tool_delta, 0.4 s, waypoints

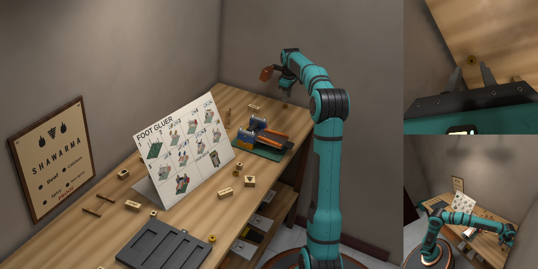R 441 1045 1790, 6 100 8, -60 10 -80, 41. Base. Camera 1110, 1 58 81, 100 -2 0

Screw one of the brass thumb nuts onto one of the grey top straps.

R499503548500499498500 B500500500
